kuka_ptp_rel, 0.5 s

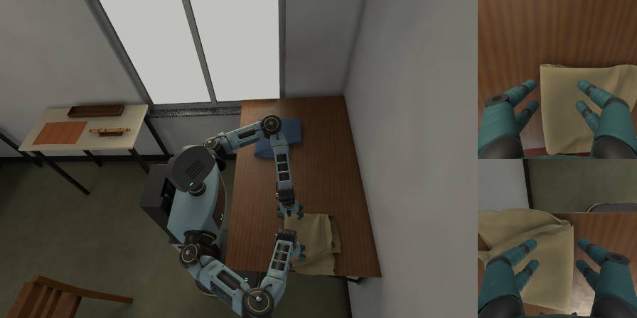R joints 105 39 -122 118 -97 64 80, 413 -127 75, 11 0 -99, -99 1 -11, 58, tips 18 -37 131, 19 37 132, -19 38 131, -19 -38 131. L joints 100 27 -115 112 -96 67 85, 414 65 74, 10 1 -99, 99 0 10, 59, tips 18 38 131, 19 -38 131, -19 -37 131, -19 38 131. Torso joints 691. Base. Camera 372 -481 1326, -16 57 -81, 99 8 -13

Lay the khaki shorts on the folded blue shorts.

R: PTP_REL {A1 -0.42, A2 -0.18, A3 -0.16, A4 0.07, A5 -0.41, A6 -0.05, A7 0.38}
R: GRIP(58.7)
L: PTP_REL {A1 -0.34, A2 -0.02, A3 -0.14, A4 0.26, A5 -0.30, A6 -0.15, A7 0.42}
L: GRIP(59.3)
